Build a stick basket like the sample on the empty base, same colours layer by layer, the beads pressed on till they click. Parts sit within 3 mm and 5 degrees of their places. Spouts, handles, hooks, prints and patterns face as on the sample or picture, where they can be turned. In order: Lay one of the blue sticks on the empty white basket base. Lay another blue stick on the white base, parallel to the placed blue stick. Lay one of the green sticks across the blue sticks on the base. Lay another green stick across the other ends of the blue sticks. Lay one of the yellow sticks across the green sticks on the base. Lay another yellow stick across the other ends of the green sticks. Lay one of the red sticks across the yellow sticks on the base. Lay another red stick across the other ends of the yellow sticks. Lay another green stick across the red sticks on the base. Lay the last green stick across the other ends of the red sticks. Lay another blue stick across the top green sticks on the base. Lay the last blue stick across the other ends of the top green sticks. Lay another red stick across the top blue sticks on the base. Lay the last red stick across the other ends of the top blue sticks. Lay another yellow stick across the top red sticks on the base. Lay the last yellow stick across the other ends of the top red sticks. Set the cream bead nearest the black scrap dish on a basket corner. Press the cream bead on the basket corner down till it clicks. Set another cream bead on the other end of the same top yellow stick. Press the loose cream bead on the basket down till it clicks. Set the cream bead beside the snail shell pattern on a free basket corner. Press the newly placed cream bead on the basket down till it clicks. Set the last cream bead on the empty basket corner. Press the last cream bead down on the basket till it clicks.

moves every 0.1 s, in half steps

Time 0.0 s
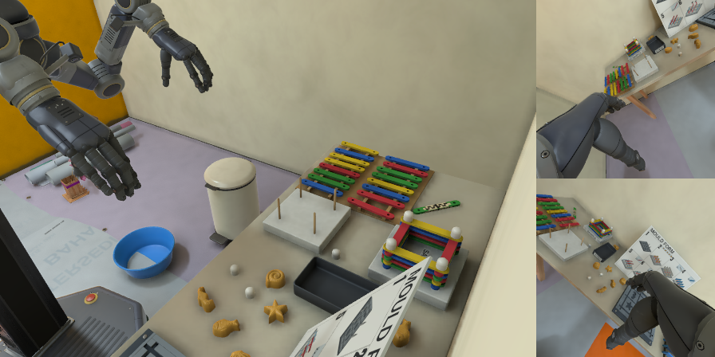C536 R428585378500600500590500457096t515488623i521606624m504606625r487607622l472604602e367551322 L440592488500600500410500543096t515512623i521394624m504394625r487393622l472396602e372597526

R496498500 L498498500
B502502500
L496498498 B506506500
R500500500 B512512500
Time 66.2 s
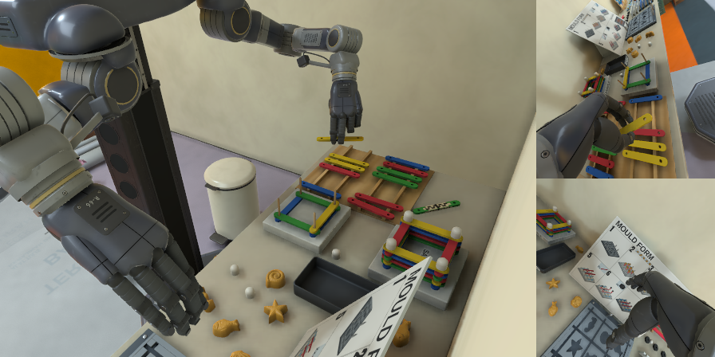C536 R462585320500600500590500457096t515488623i521606624m504606625r487607622l472604602e381580354 L535623464501600501505499600014t515469624i524441626m506440625r490459565l479461558e511589559

L442472425498434502500e526550444
L442482423498430502500e537568411
L442492423500430500500e557554386
L444496423498436498500e569528365
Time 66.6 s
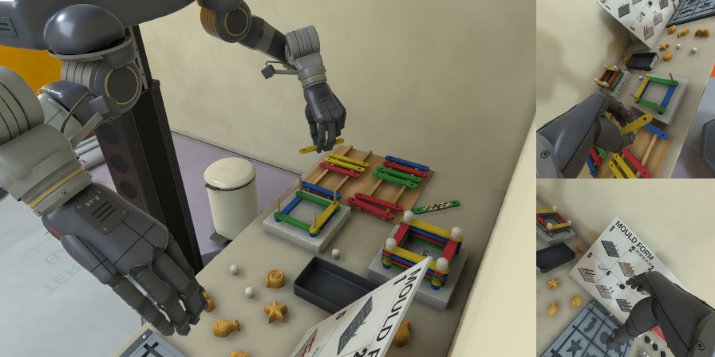C536 R462585320500600500590500457096t515488623i521606624m504606625r487607622l472604602e381580354 L521619447499600501456499590014t515469624i524441626m506440625r490459565l479461558e520600541

L446498426498442500500e576496353
L446500428498450500500e569474341
L444502425498456498500e541482333
L447506432498464500500e508498350
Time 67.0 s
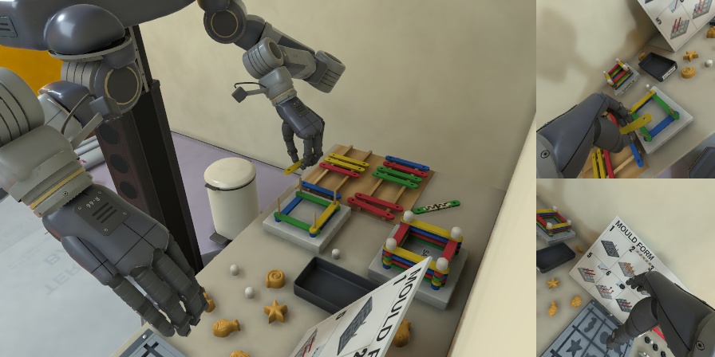C536 R462585320500600500590500457096t515488623i521606624m504606625r487607622l472604602e381580354 L509619431500600500425500567014t515469624i524441626m506440625r490459565l479461558e533598507

L460514451500480500500
L474518472500492500500
L489512491
hold
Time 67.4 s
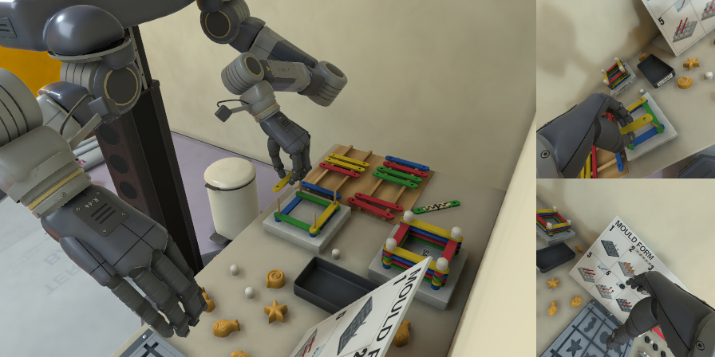C536 R462585320500600500590500457096t515488623i521606624m504606625r487607622l472604602e381580354 L503622423500600500419500559014t515469624i524441626m506440625r490459565l479461558e531599493

hold
hold
L496510502500498500500
L494522504500496500500
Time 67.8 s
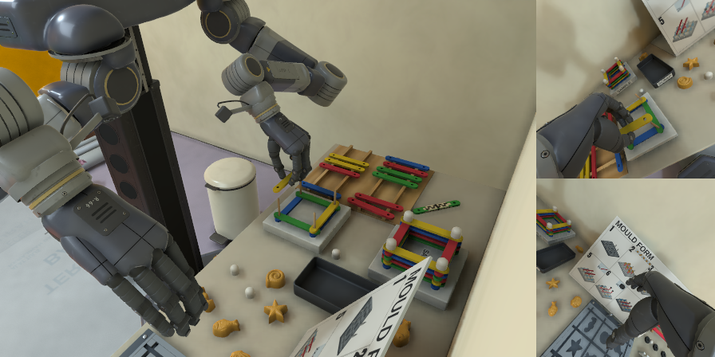C536 R462585320500600500590500457096t515488623i521606624m504606625r487607622l472604602e381580354 L503623423500600500419500558014t515469624i524441626m506440625r490459565l479461558e530600493

L494524506500496500500
L496520506500494500500
L500518502
L502516498
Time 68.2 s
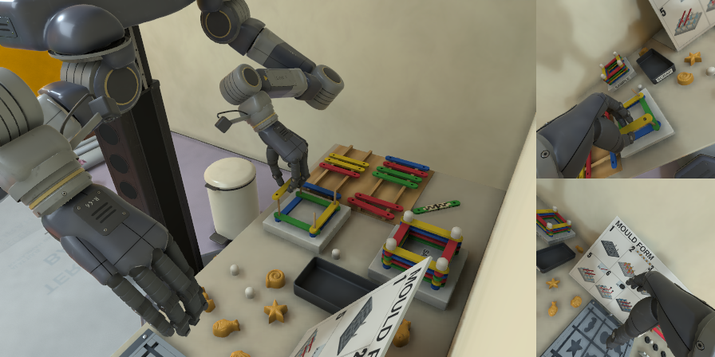C536 R462585320500600500590500457096t515488623i521606624m504606625r487607622l472604602e381580354 L502628423500600500417500555014t515469624i524441626m506440625r490459565l479461558e529602494

L502510500
L502506502
L500504502
L498504504
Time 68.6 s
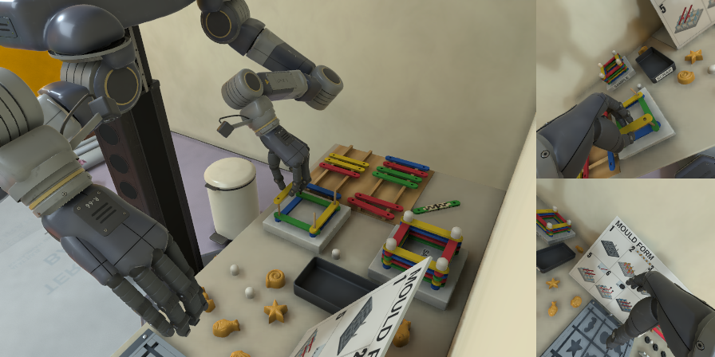C536 R462585320500600500590500457096t515488623i521606624m504606625r487607622l472604602e381580354 L503630423500600500417500555014t515469624i524441626m506440625r490459565l479461558e528603495

hold
hold
hold
L498510502
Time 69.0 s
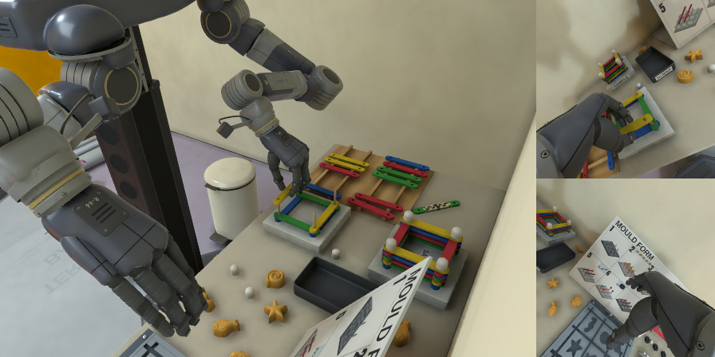C536 R462585320500600500590500457096t515488623i521606624m504606625r487607622l472604602e381580354 L503631423500600500417500555014t515469624i524441626m506440625r490459565l479461558e528603495

L498524502e499502510
L500532502e499504514
L500536502e497508516
L500532502
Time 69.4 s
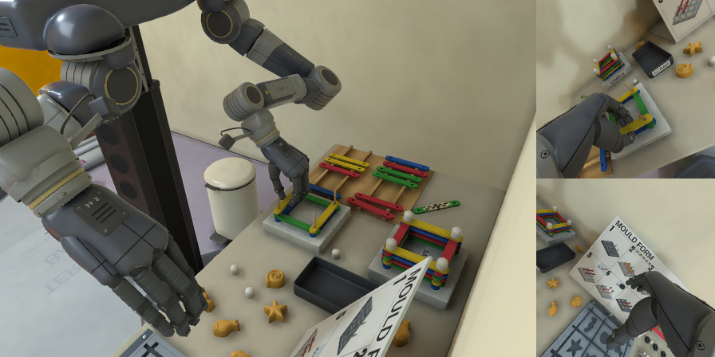C536 R462585320500600500590500457096t515488623i521606624m504606625r487607622l472604602e381580354 L503638423500600500417500555014t515469624i524440626m506440625r490459565l479461558e528604498

L500524502
hold
L500502504
hold
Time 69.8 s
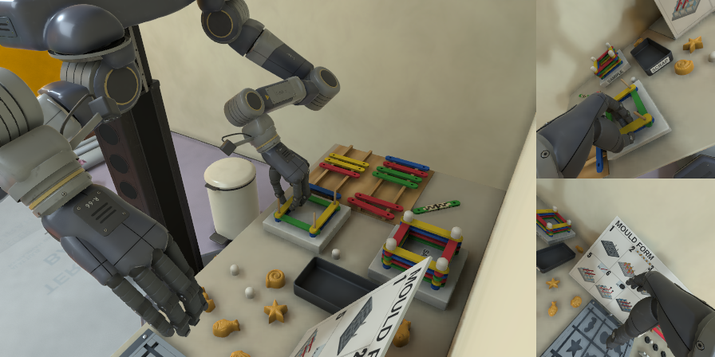C536 R462585320500600500590500457096t515488623i521606624m504606625r487607622l472604602e381580354 L503641423500600500417500555014t515469624i524440626m506440625r490459565l479461558e527605499

hold
L498498502
Lt500499500i500501500
Lt500501500i500499500m500499500
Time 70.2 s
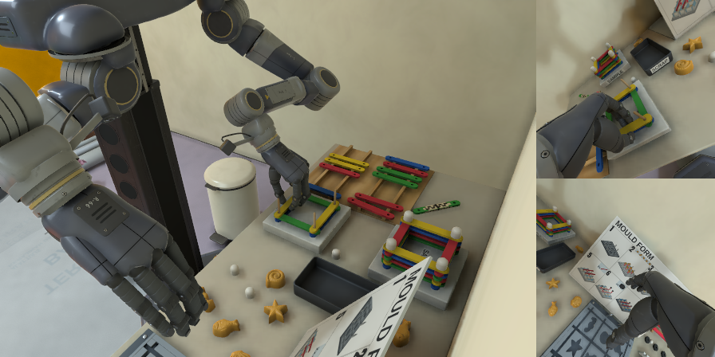C536 R462585320500600500590500457096t515488623i521606624m504606625r487607622l472604602e381580354 L503641423500600500417500555014t515469625i524440626m506440625r490459565l479461558e527605499

Lt500502500i500497500m500497500
Lt500503500
Lt500501500i500496500
L500498502t500499500i500498500r500500501l500500501
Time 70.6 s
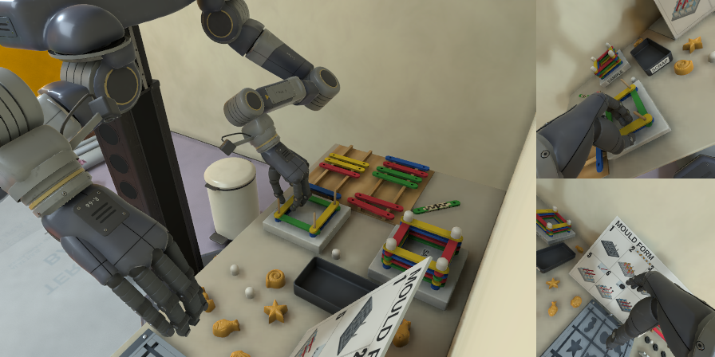C536 R462585320500600500590500457096t515488623i521606624m504606625r487607622l472604602e381580354 L503641423500600500417500555020t514472625i524437626m506437625r490459565l479461558e527605499

L500490502
L500478502
L500464502
L498454502500504500500
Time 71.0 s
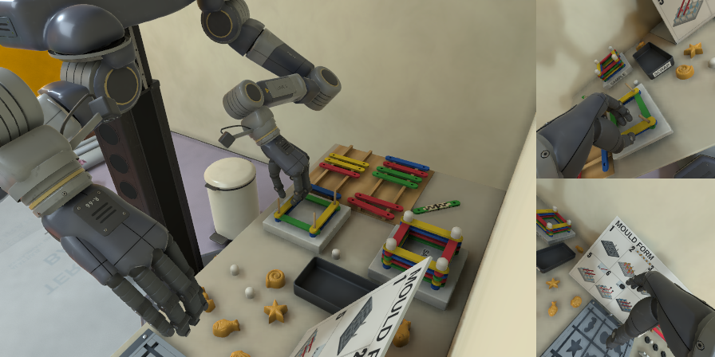C536 R462585320500600500590500457096t515488623i521606624m504606625r487607622l472604602e381580354 L503635423500600500417500556018t515470625i524436626m506437625r490459566l479461559e528604498

L500446502500514500500e519476493
L504442504500526500500e525466508
L520448504498536500500e527464536
L536460503500544500500
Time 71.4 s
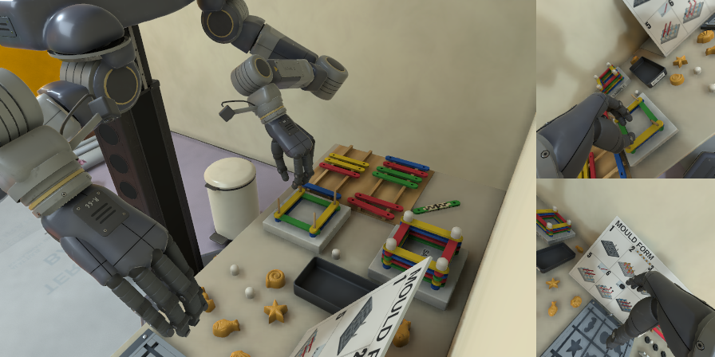C536 R462585320500600500590500457096t515488623i521606624m504606625r487607622l472604602e381580354 L506623423500600500431500573018t515470625i524436626m506437625r490459566l479461559e532598500

L550476504500552500500
L558492503500558500500
L560500503500560500500
L560502503500564500500
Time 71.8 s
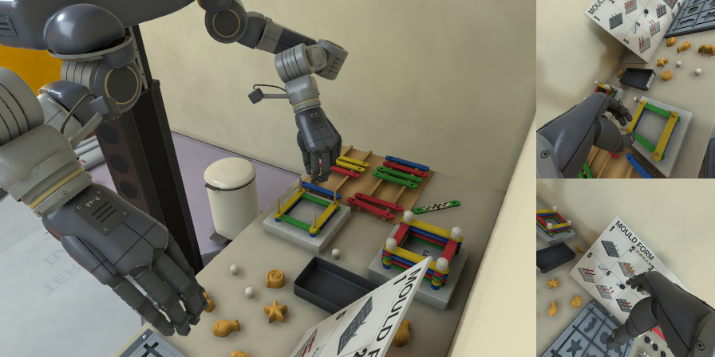C536 R462585320500600500590500457096t515488623i521606624m504606625r487607622l472604602e381580354 L517622423500600501463499593018t515470625i524436626m506437625r490459566l479461559e535592518

L562502503498566500500
L562500503498566500500
L562500503500564500500
L560500503500562500500
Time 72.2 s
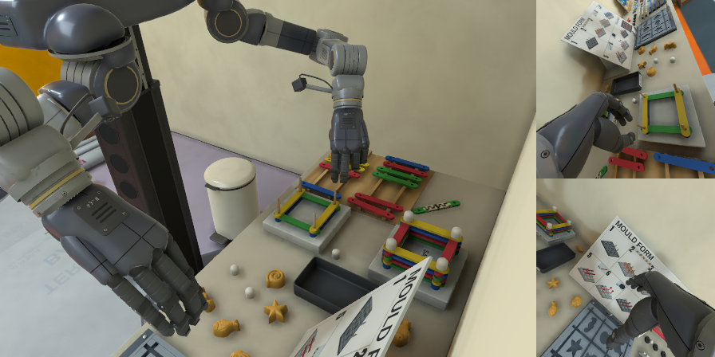C536 R462585320500600500590500457096t515488623i521606624m504606625r487607622l472604602e381580354 L532622423500600501517499599018t515470625i524436626m506437625r490459566l479461559e537586524

L558504503498560500500
L556510502498556500500
L550522502500550500500
L540536501500544500500
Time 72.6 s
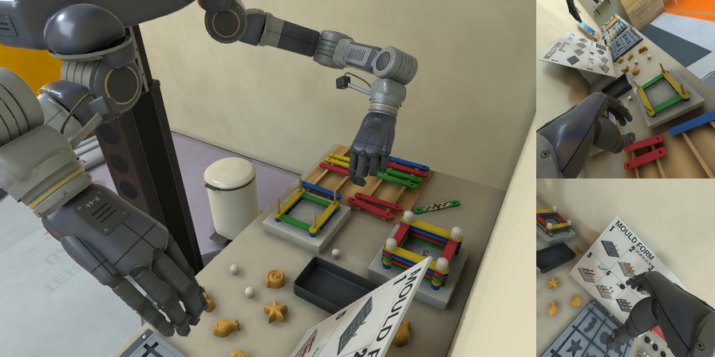C536 R462585320500600500590500457096t515488623i521606624m504606625r487607622l472604602e381580354 L544626422500600500554500584018t515470625i524436626m506437625r490459566l479461559e539585516

L528550502500534500500e503506464
L518556503500522500500e500510474
L510556503500510498500e495516484
L506552502e491520493
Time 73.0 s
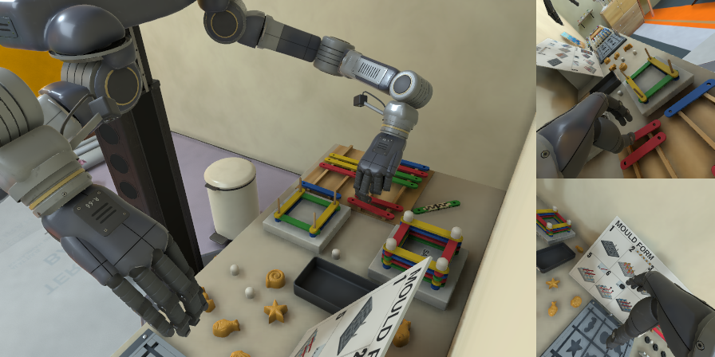C536 R462585320500600500590500457096t515488623i521606624m504606625r487607622l472604602e381580354 L548638422500600500565500576018t515470625i524436626m506437625r490459566l479461559e538587510

L504542502e492518493
L502532502e494512496
L500522502
L500518502
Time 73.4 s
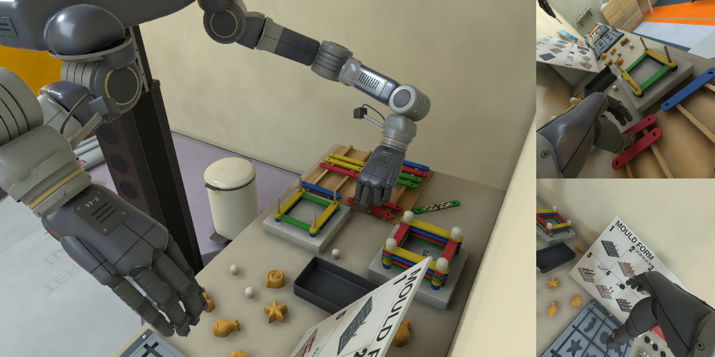C536 R462585320500600500590500457096t515488623i521606624m504606625r487607622l472604602e381580354 L549644422500600500565500576018t515470625i524436626m506437625r490459566l479461559e537590509

L498516502
L498512502
hold
L498500502
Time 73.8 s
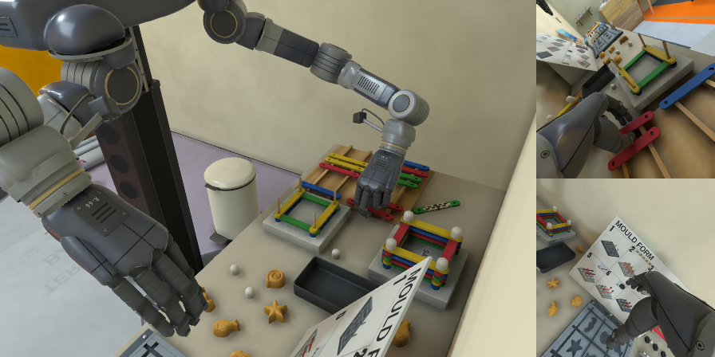C536 R462585320500600500590500457096t515488623i521606624m504606625r487607622l472604602e381580354 L549647422500600500565500576018t515470625i524436626m506437625r490459566l479461559e536591509

hold
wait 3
Lt500494500i500506500m500505500
hold
Lt500494500i500506500m500505500
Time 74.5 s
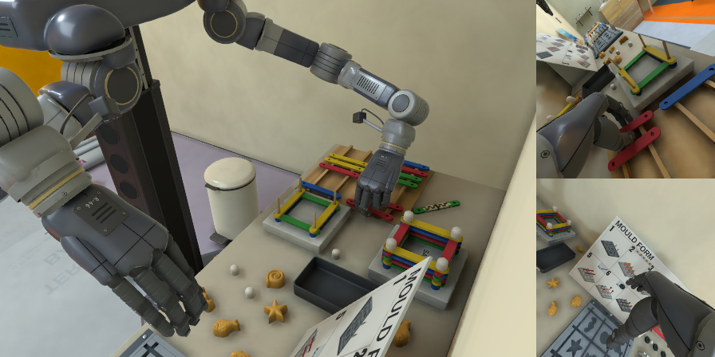C536 R462585320500600500590500457096t515488623i521606624m504606625r487607622l472604602e381580354 L548647422500600500565500576013t515468625i524440626m507440626r490459566l479461559e536591509

Lt501498499i500502499m500500499
L500490502r500500499
L500470502l500500499
L498444502i499501500
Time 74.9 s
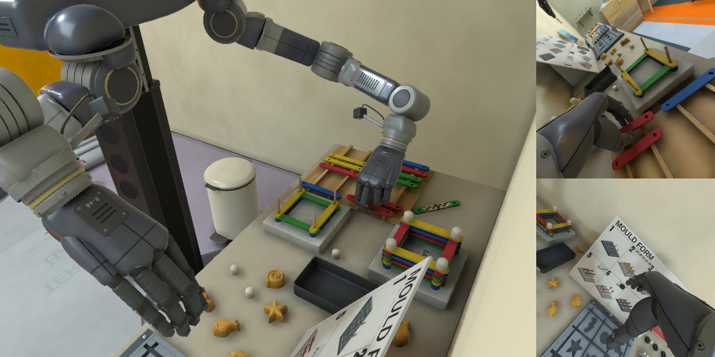C536 R462585320500600500590500457096t515488623i521606624m504606625r487607622l472604602e381580354 L548642422500600500565500576013t515468625i524440626m507439625r490459565l479461559e537590509

L498420502e515464507
L496408502498498500500e517458507
L492406499e516460505
L468424494500496500500e510474501
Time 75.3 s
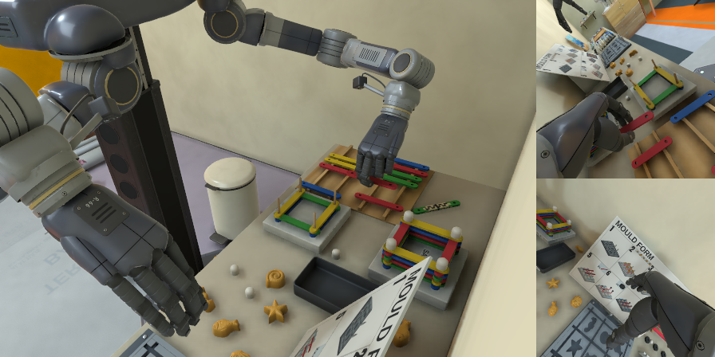C536 R462585320500600500590500457096t515488623i521606624m504606625r487607622l472604602e381580354 L547623421501600499564500577013t515468624i524439626m507439625r491459565l479461558e540582511

L439454483e504488500
L418480477500496502500e500498496
L410494475500496502500
L408498473500496500500
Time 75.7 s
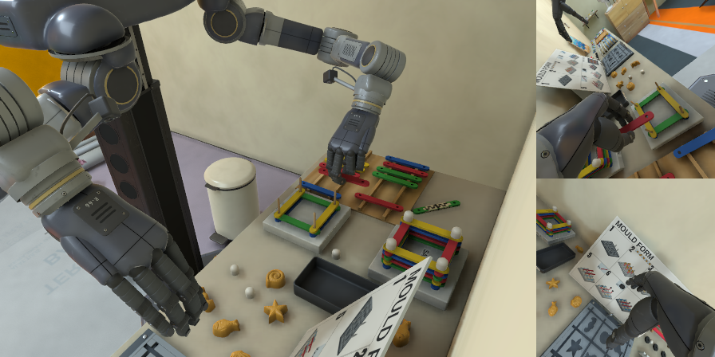C536 R462585320500600500590500457096t515488623i521606624m504606625r487607622l472604602e381580354 L531619417500600500562500579013t515468624i524439626m507439625r491459565l479461558e541581511

L406500473500496500500
L408500475500496500500e502502476
L412502475e502500472
L427508480498498500500e498504474
